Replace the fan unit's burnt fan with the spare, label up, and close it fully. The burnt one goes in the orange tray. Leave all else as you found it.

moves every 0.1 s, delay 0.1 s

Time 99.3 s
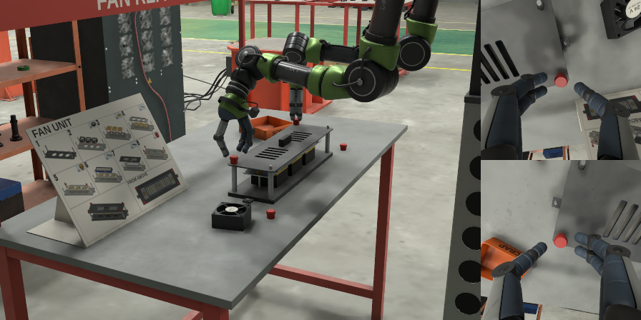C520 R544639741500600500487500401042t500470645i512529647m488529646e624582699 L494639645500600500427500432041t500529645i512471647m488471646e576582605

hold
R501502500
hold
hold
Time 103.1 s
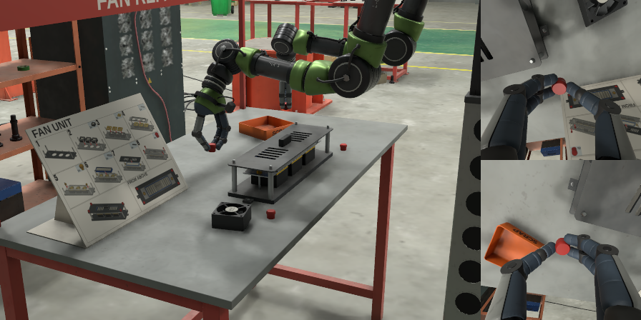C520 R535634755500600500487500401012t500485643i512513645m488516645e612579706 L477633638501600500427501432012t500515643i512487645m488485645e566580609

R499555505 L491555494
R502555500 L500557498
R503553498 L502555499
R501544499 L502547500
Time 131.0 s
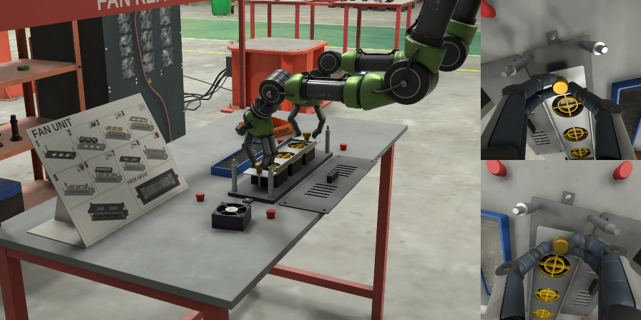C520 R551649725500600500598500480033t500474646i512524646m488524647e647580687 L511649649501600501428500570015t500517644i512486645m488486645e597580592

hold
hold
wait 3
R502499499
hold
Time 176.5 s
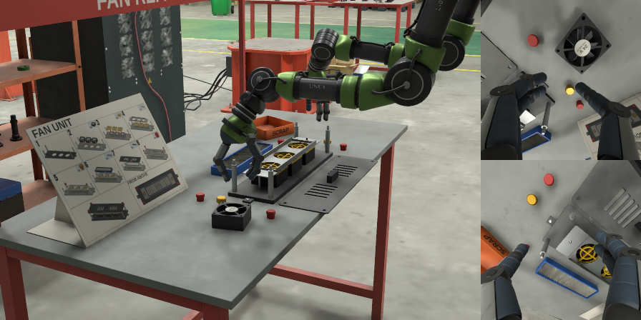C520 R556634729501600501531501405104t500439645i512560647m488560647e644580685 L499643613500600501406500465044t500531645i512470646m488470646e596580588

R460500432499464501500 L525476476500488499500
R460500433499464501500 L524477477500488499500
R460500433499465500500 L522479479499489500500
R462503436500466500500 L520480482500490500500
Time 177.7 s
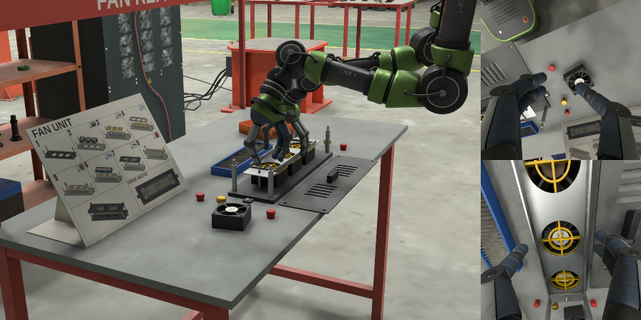C520 R531651686500600501589500454104t500439645i512560647m488560647e631576678 L516627597500600500420500440044t500531645i512470646m488470646e612583581

hold
hold
R501499501
hold
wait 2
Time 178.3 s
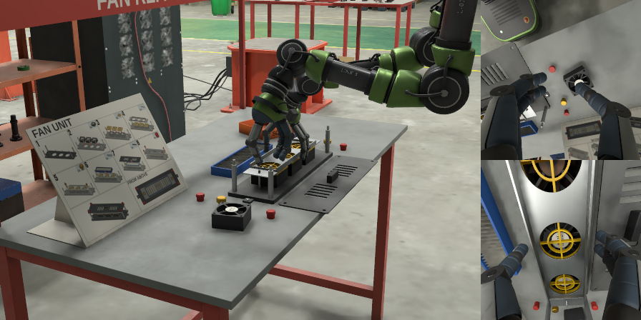C520 R531652686500600500589500454104t500439645i512560647m488560647e631576678 L516626597500600500421500439044t500531645i512470646m488470646e612583581

R501499501 L501499501
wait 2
Rt500508500i500493500m500492500
R501499500t500512500i500489500m500489500
Rt500512500i500489500m500489500
Rt500501500i500500499m500500499
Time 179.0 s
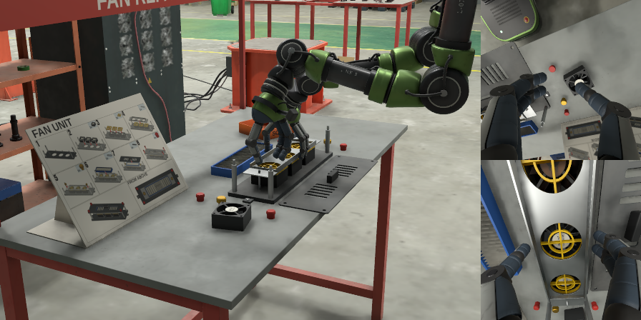C520 R531652687500600500589500454092t500445646i512555647m488554647e631576678 L516626597500600500421500439044t500531645i512470646m488470646e612583581

Rt500508500i500495500m500495500
Rt500519499i500487500m500486500
Rt500530496i500477499m500477499
Rt500529496i500478499m500477499
Rt500530495i500477498m500476498
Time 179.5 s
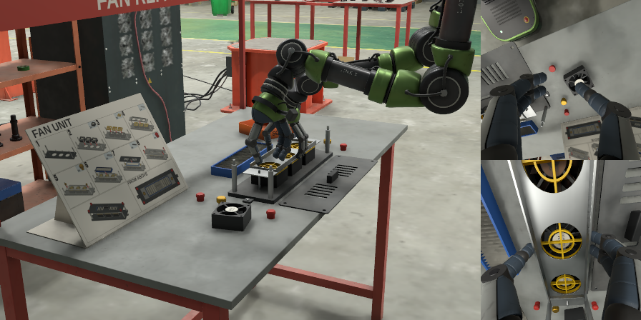C520 R531652687500600500589500454080t500452645i512549647m488549647e631576678 L516626597500600500421500439044t500531645i512470646m488470646e612583581

Rt500527496i500478498m500477498
Rt500525497i500480499m500479499
Rt500524497i500481499m500480499
Rt500522498i500482499m500481499
Rm500482499
R502498500t500521498i500483499
R502494500m500483499
R502489500t500520498i500484499m500483499
R501482500t500516498i500487499m500487499
R502476499t500512500i500491500m500490500
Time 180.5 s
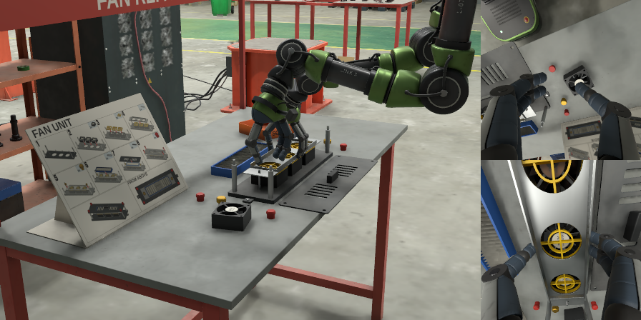C520 R531652687500600500589500454076t500454645i512547647m488547647e631576678 L516627597500600500421500439044t500531645i512470646m488470646e612583581

R508471496t500510500i500493500m500492500 L502499500
R518471491t500509500i500493500m500492500
R535475482500499500500t500512500i500491500m500490500
R551484474t500518498i500487499m500486499
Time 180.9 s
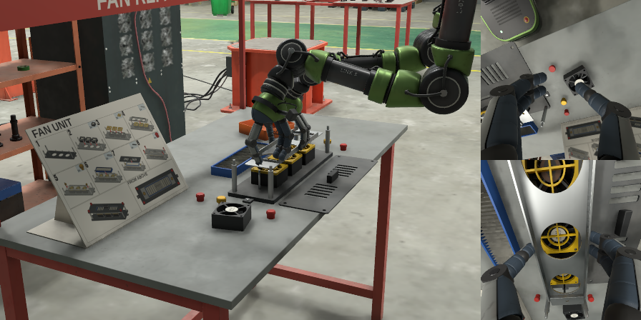C520 R533644686500600500589500454079t500452645i512548647m488548647e635577678 L516626597500600500421500439044t500531645i512470646m488470646e612583581

R562492468t500524497i500482499m500482499
R565499468t500527496i500480498m500479498
R559510471i500479498
R549523476
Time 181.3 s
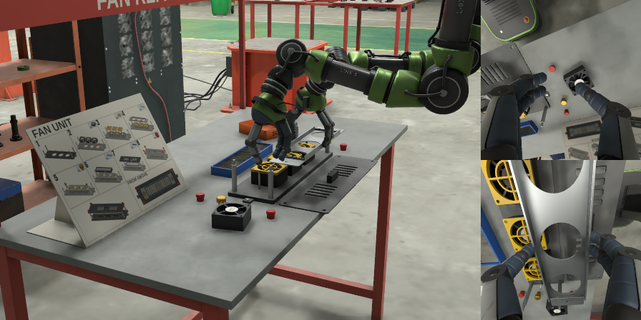C520 R551641676499600501589501455080t500452645i512549647m488549647e653582676 L516626597500600500421500439044t500531645i512470646m488470646e612583581

R532533484t500525496i500480498
R518537491
R507530496t500524497m500480498
R503521499
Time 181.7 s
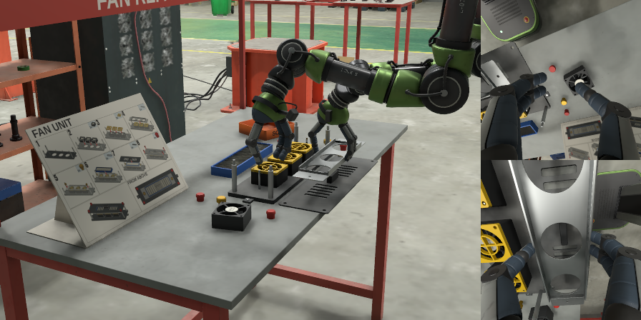C520 R564650670500600501589501454080t500452645i512549647m488549647e664583677 L516626597500600500421500439044t500531645i512470646m488470646e612583581

R502510499t500522498i500481499m500481499
R502504500i500482499
hold
Rt500521498m500482499
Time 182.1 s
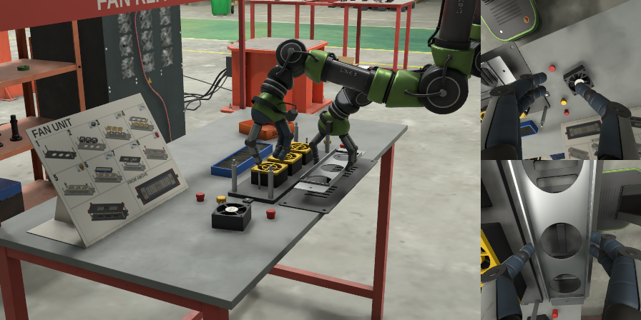C520 R564657670500600500589500455080t500452645i512549647m488549647e663583677 L516627597500600500421500439044t500531645i512470646m488470646e612583581

hold
hold
R500504499499500499500
R500510498
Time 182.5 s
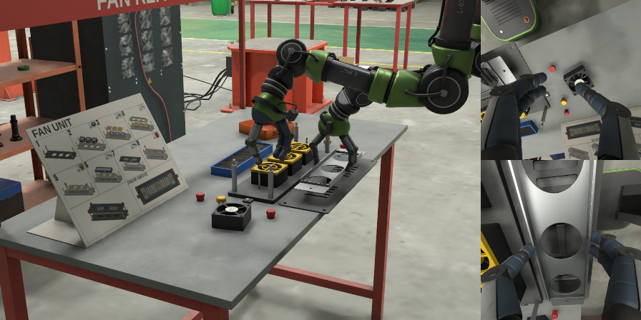C520 R564657670500600500589500455080t500452645i512549647m488549647e663583677 L516627597500600500421500439044t500531645i512470646m488470646e612583581

R500515498
R501517499
R501515500
R502511500
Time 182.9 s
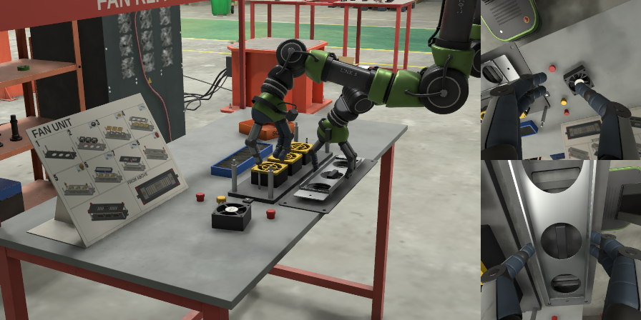C520 R564663670501600500589499455080t500452645i512549647m488549647e661583677 L516627597500600500421500439044t500531645i512470646m488470646e612583581

R501505500
hold
hold
hold
R501500500t500511500i500491500m500491500
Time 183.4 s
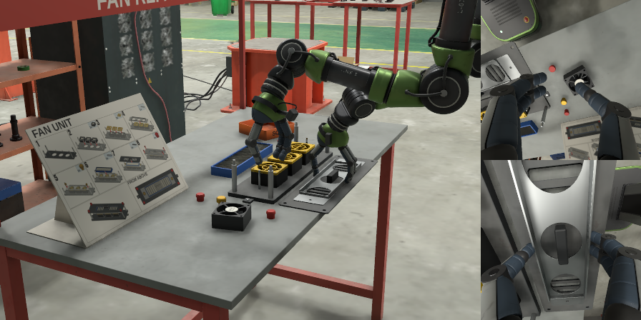C520 R564665670501600500589499455080t500452645i512549647m488549647e660583676 L516627597500600500421500439044t500531645i512470646m488470646e612583581

Rt500501500i500500501m500500501
R501499500t500498500i500501500m500501500
R501498500t500497500i500502500m500502500
R501491500t500496500i500503500m500503500
R501484500t500491500i500508500m500508500
R502480500t500489500i500510500m500510500
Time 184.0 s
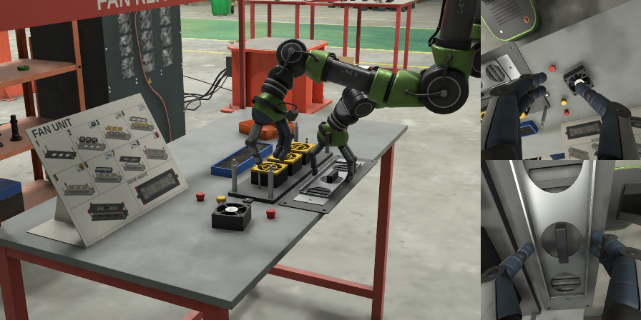C520 R564664670501600499589499454088t500448645i512553647m488553647e660583676 L516627597500600500421500439044t500531645i512470646m488470646e612583581

R502481500t500492500i500506499m500506499
R502487500
hold
hold
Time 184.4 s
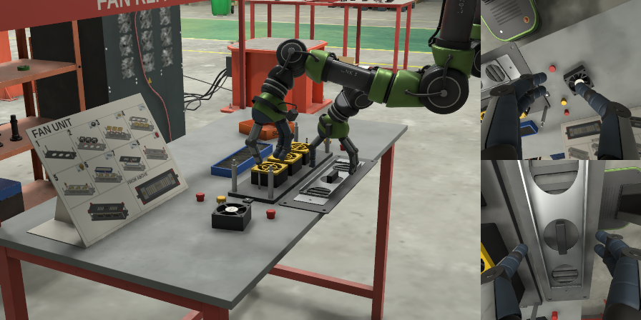C520 R564658670501600500589499455104t500439645i512560646m488560646e662583677 L516626597500600500421500439044t500531645i512470646m488470646e612583581

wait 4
R501500499
hold
hold
hold
R501490500t500504500i500496500m500496500
R500481502t500507501i500493501m500494501
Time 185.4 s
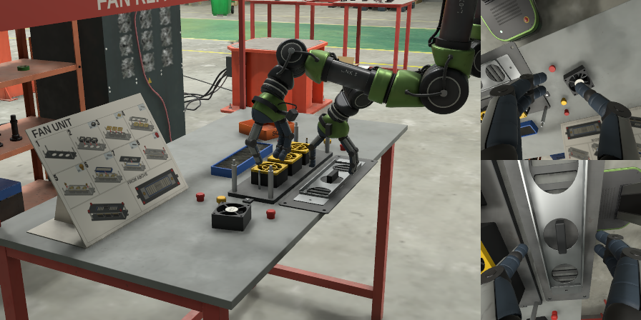C520 R564658669501600500589499455104t500439645i512560646m488560646e662583677 L516626597500600500421500439044t500531645i512470646m488470646e612583581

R496468511t500504500i500496500m500496500
R490462523t500501500
R481468539i500501500
R474480553
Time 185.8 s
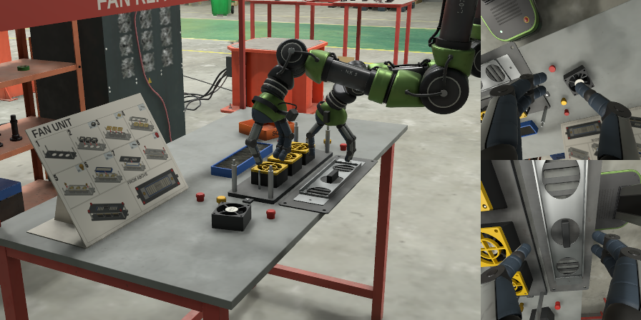C520 R562648674501600499589499455095t500444645i512555646m488555646e663583677 L516626597500600500421500439044t500531645i512470646m488470646e612583581

R470491563
R468497566
R469499564501501501500
R473500558
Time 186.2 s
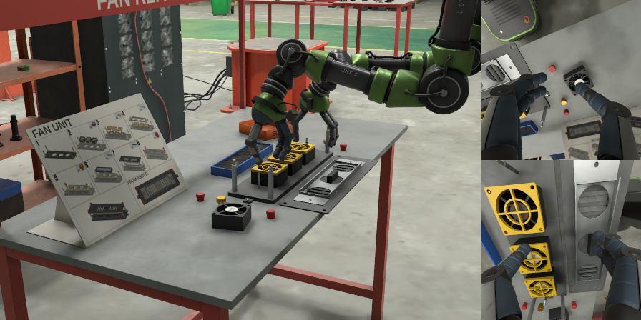C520 R551645693501600499589498455096t500443645i512556646m488555646e654582679 L516627597500600500421500439044t500531645i512470646m488470646e612583581

R479503547
R485507534
R492517520
R497525509
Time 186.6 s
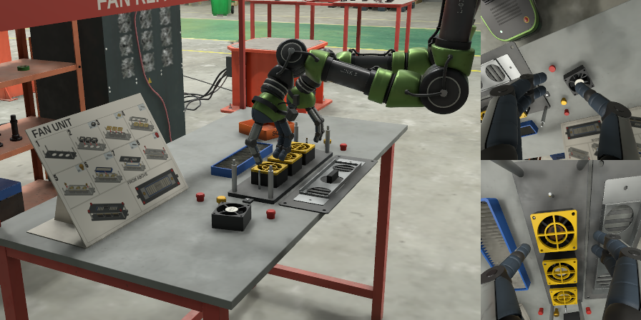C520 R544647709501600500589499454096t500443645i512556646m488555646e644580683 L516626597500600500421500439044t500531645i512470646m488470646e612583581

R499525502
R501520500
R501511500
R501505500
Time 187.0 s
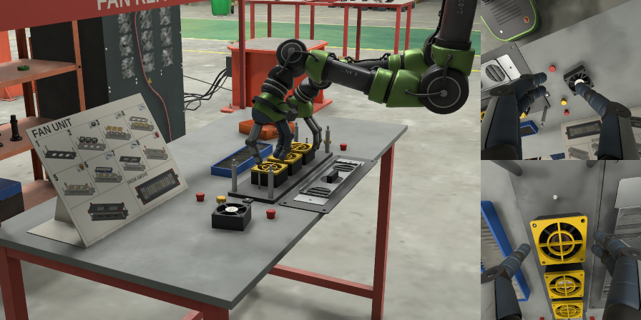C520 R543655710501600500589499454096t500443645i512556646m488555646e641579684 L516626597500600500421500439044t500531645i512470646m488470646e612583581

hold
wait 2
Rt500509500i500491500m500490500
Rt500512500i500487500m500487500
Rt500512500i500488500
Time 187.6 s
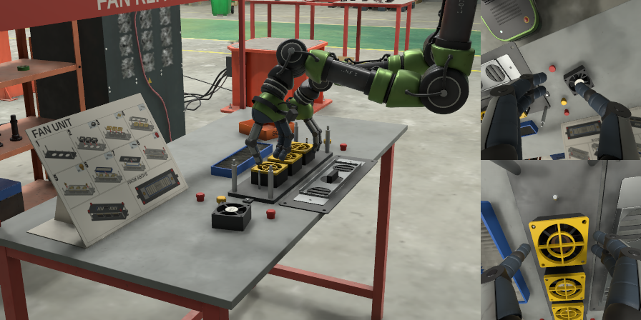C520 R543656710500600500589500454093t500444645i512555646m488554646e641579684 L516626597500600500421500439044t500531645i512470646m488470646e612583581

Rt500503500i500498500m500497500
Rt500505500i500497500m500495500
Rt500510500i500494500m500492500
Rt500511499i500492500m500491500
Rt500512499i500490500m500489500
Rt500512499m500488500
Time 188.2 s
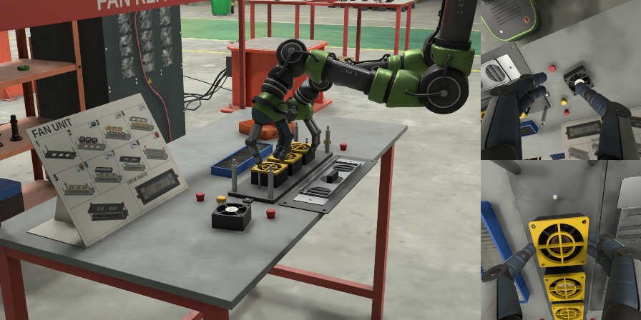C520 R543656710500600500589500454075t500454645i512546646m488546646e641579684 L516626597500600500421500439044t500531645i512470646m488470646e612583581

hold
hold
R501490500
R501480499
R497470493
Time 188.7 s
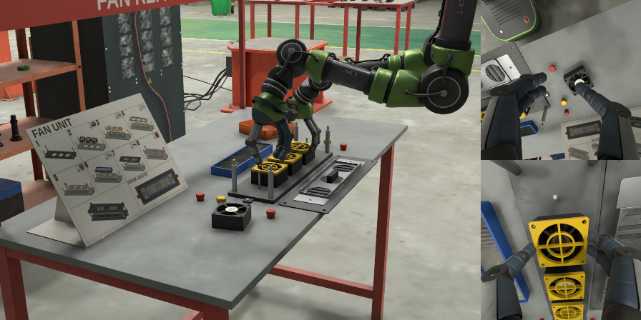C520 R543654710500600500589500454075t500454645i512546647m488546647e641579684 L516626597500600500421500439044t500531645i512470646m488470646e612583581

R493466483
R482473463
R473485447500499500500
R470500441
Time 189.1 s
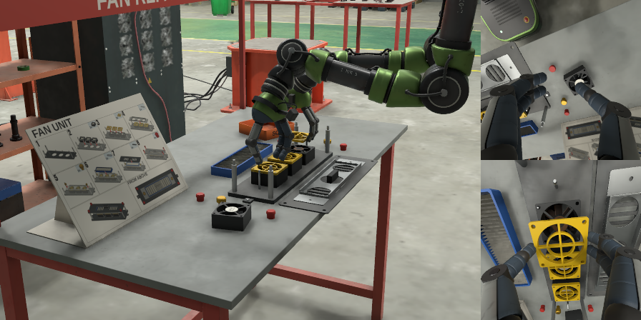C520 R539645703500600500589500454075t500454645i512546647m488546647e641579682 L516626597500600500421500439044t500531645i512470646m488470646e612583581

R473510447
R483519465
R492524482
R499522495
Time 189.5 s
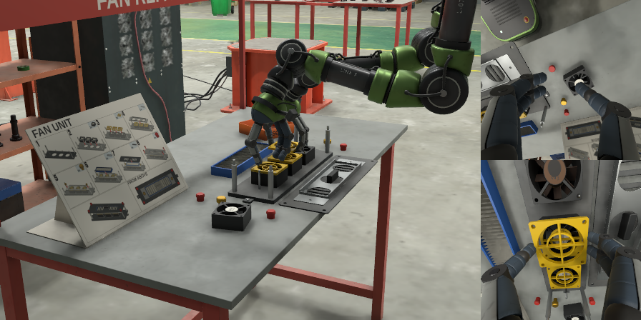C520 R531648687501600500589500454075t500454645i512546647m488546647e632576678 L516627597500600500421500439044t500531645i512470646m488470646e612583581

R501516499
hold
hold
R501501500
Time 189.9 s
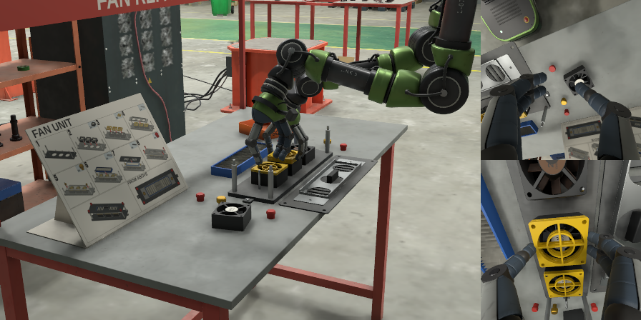C520 R531654686500600500589500455075t500454645i512546647m488546647e630575678 L516626597500600500421500439044t500531645i512470646m488470646e612583581

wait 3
R501499501t500506500i500495500m500494500
Rt500501500i500500501m500500501
Rt500499500i500502500m500502500
R501497500t500497500i500503500m500503500
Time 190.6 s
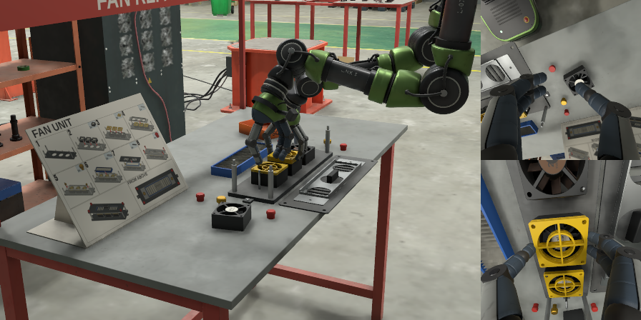C520 R531654686500600500589500455077t500453645i512547647m488547647e630575678 L516627597500600500421500439044t500531645i512470646m488470646e612583581

R502488500t500496500i500503500m500503500
R502476500t500491500i500507500m500507500
R505463505t500491500i500508500m500508500
R509457514
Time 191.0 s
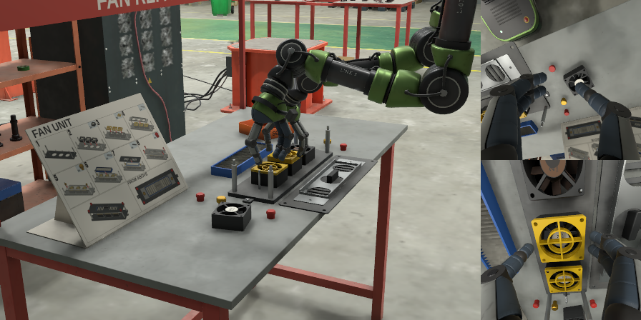C520 R531649686500600500589500455088t500447645i512552647m488552647e631576678 L516627597500600500421500439044t500531645i512470646m488470646e612583581

R518466532
R527482548
R532499557
R531511556
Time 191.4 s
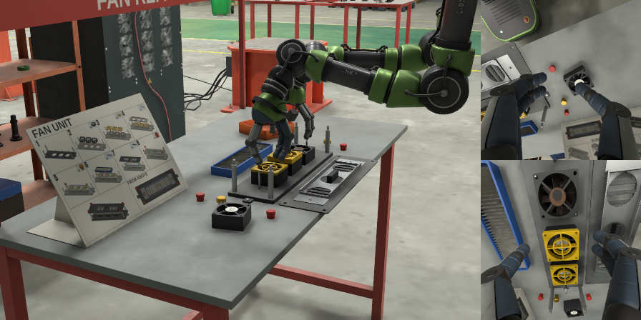C520 R537640697500600500589500455097t500442645i512556647m488556647e637578680 L516627597500600500421500439044t500531645i512470646m488470646e612583581

R523525540
R513537522
R505542507
R501539501
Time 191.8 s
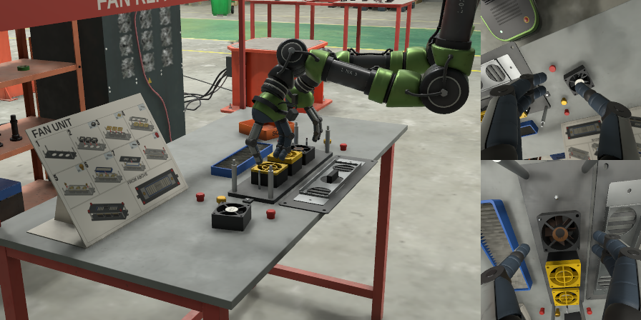C520 R543648710500600500589500455097t500442645i512557647m488556647e643580683 L516626597500600500421500439044t500531645i512470646m488470646e612583581

R501530500
R501522499
R501512500
R501505500
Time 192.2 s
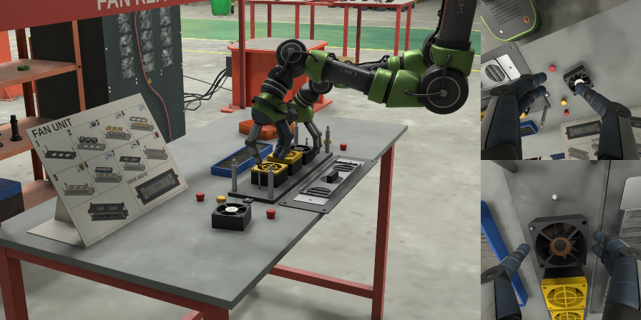C520 R543659710500600500589500455097t500442645i512557647m488556647e640579684 L516627597500600500421500439044t500531645i512470646m488470646e612583581

hold
hold
Rt500505500i500496500m500496500
Rt500513500i500489500m500489500
Rt500513500i500489500m500489500
